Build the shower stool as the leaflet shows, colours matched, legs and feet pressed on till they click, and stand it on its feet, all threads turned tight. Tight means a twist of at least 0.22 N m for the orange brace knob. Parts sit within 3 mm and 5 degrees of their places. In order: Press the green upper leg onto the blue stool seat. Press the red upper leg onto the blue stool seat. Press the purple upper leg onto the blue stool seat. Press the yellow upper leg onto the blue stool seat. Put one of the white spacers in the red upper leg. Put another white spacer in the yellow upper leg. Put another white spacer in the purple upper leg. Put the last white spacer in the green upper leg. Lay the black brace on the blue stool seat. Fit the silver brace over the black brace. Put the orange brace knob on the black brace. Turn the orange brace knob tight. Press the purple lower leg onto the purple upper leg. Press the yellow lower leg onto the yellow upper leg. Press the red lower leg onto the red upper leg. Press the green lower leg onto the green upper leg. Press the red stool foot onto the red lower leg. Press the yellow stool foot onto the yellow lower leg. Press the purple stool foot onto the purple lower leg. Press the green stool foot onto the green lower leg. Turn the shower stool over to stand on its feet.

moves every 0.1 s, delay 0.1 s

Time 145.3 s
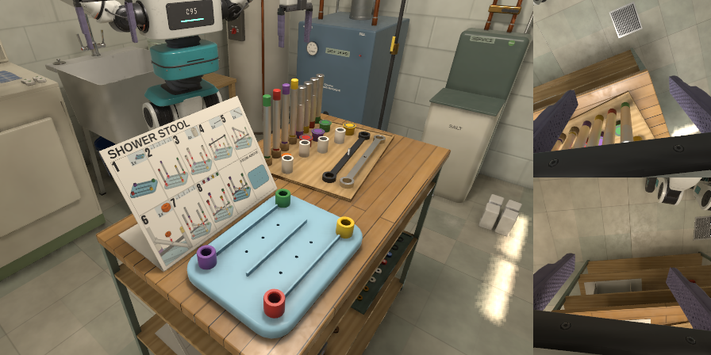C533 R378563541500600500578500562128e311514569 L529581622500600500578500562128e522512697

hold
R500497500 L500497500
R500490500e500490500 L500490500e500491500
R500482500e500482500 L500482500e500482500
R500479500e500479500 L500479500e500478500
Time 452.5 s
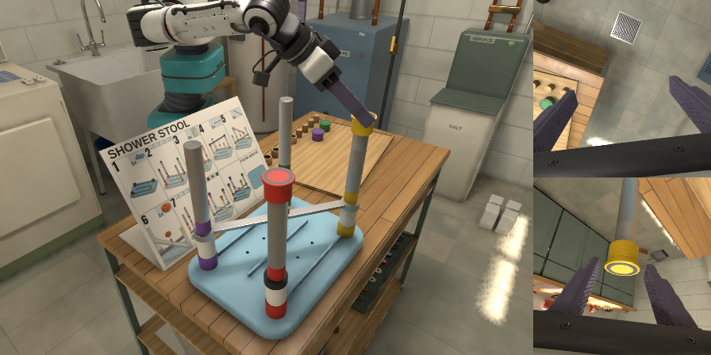C533 R547567411570570510486499599063e440533447 L537571645500600500515500599128e481502695

R491492499
R496496500
hold
hold
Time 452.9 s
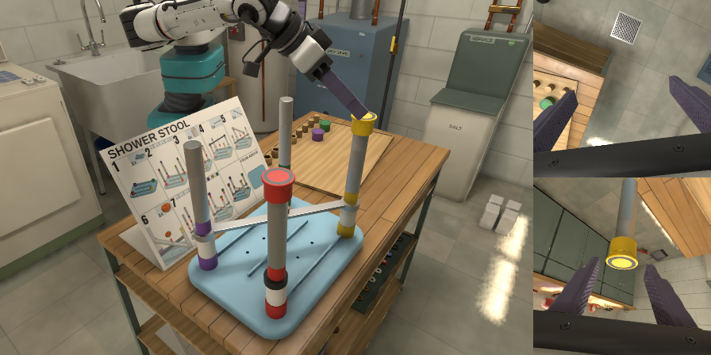C533 R544563411570571510486499599063e437533446 L537572645500600500515500599128e481502695

hold
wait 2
Re502506499
hold
Re502509499
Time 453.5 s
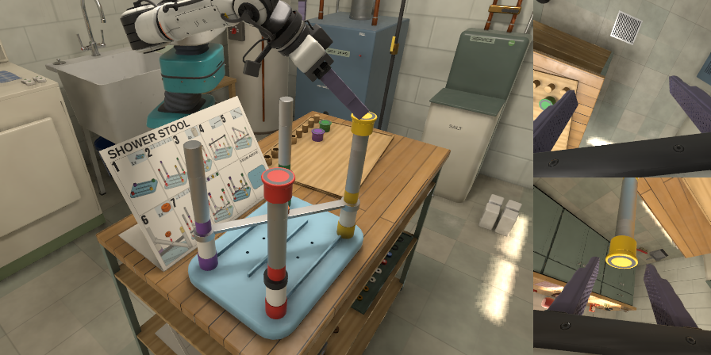C533 R544564411570571510486499599063e438534446 L537571645500600500515500599128e481502695

hold
Re504508499
hold
Re504507499
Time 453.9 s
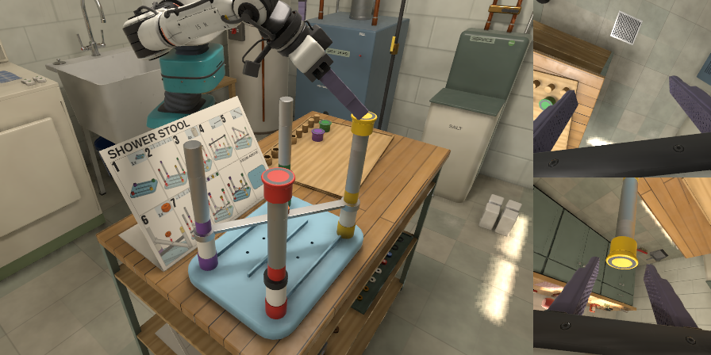C533 R544564411570571511486499599063e439537446 L537572645500600500514500599128e481502695

Re505509499
hold
Re503505499
hold
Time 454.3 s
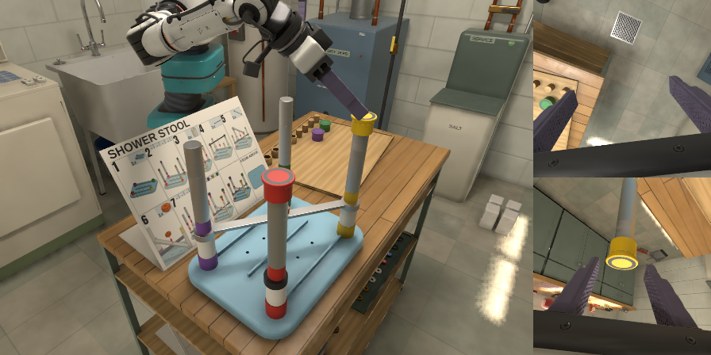C533 R544564411570571510486499599063e440540446 L538572645500600500515500599128e481502695

hold
hold
R499499501499500500508
R496495505
R492491512499500500500
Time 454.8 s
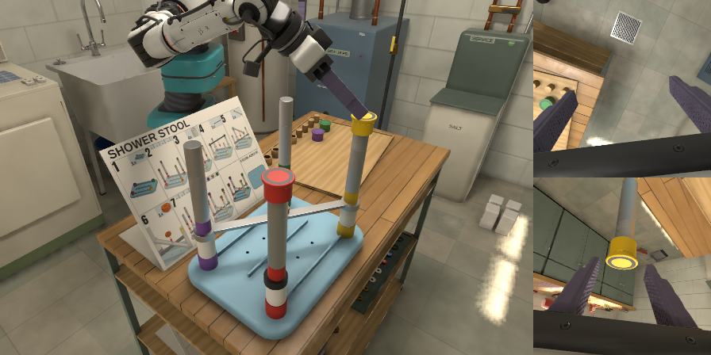C533 R544563411570571510486500599063e440541446 L538572645500600500515500599128e481502695

R487488525499501501500
R484488536500503502500
R485494545500504503500
R488502550500505504500
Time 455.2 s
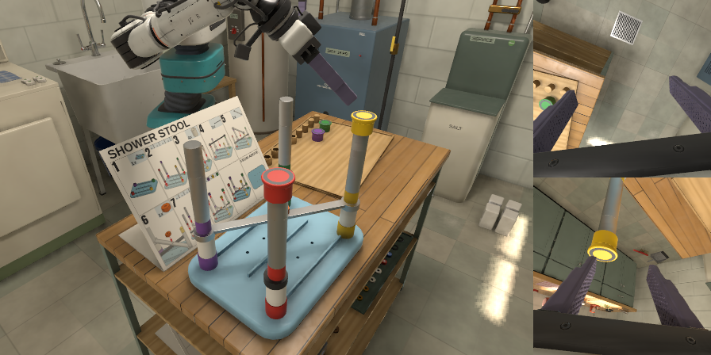C533 R539559421569572507489501599071e430542445 L537572645500600500515500599128e481502695

R492510551500506505500
R495515551501507505500
R498520550501507505500
R499523549501506505500
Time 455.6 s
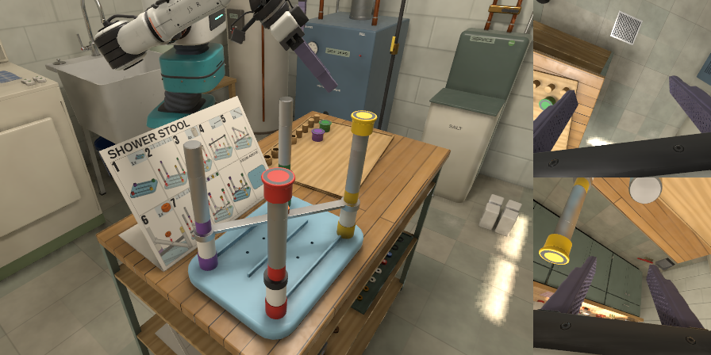C533 R535562443565576500499501600071e423542445 L537572645500600500515500599128e481502695

R500525548501506505500
R501526547501507505500
R502526546501507505500
R503527546501507505500e529501502 Le499500500
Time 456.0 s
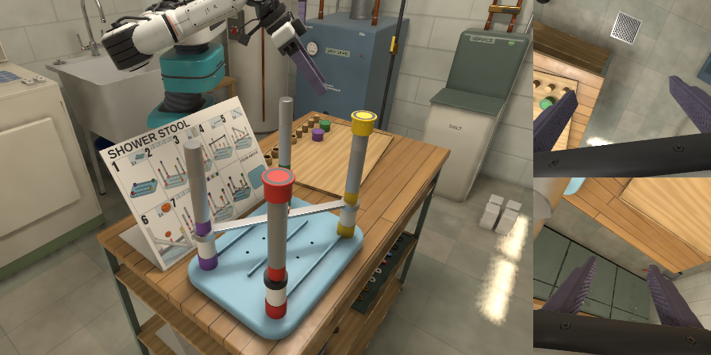C533 R535573464559580494509501600071e428543445 L537572645500600500515500599128e481502695

R503528545501507504500
R503528545501507504500
R503531545502507505500
R504531544502507505500
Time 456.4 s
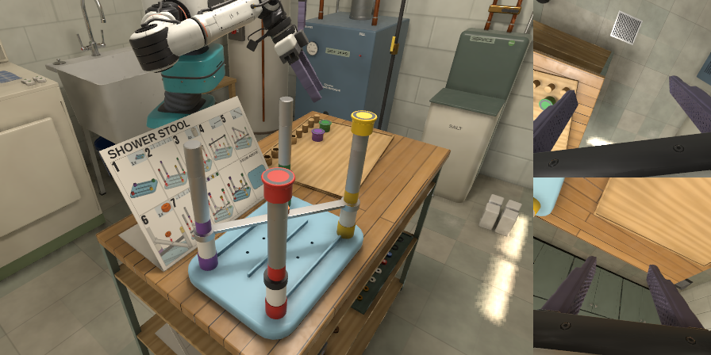C533 R537585484553584488520501598071e443544447 L537571645500600500515500599128e481502694

R504531544501507504500
R504531543501507504500
R505532543502507505500e542510523
R505532543502507505500
